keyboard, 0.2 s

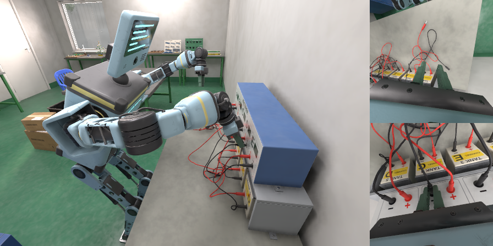R 218 430 559, 52 85 -7, 13 -1 99, 11. L 105 374 1147, 0 94 -34, 50 29 82, 28. Base. Camera 1444, -1 51 86, 100 3 0

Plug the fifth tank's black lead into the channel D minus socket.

R> d10 s2 x10
